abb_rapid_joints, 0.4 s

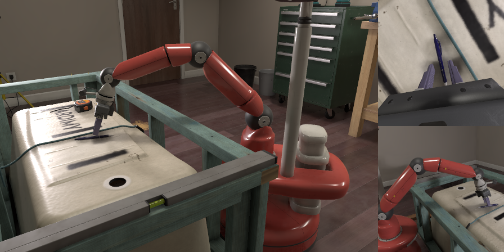R joints -23 38 -6 71 8 51 -12, 697 233 560, 32 16 -94, 44 -90 0, 34. Torso joints 132. Camera 83 1270 1036, 20 -90 -38, -98 -21 -1
MoveAbsJ [-22.9,37.5,-6.3,71.3,8.5,50.9,-11.8], vmax, fine, tool0;
g_MoveTo 33.6;
Set_torso [132.1];

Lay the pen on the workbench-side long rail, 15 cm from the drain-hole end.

MoveAbsJ [-23.5,39.5,-7.1,71.6,9.3,48.6,-12.2], vmax, fine, tool0;
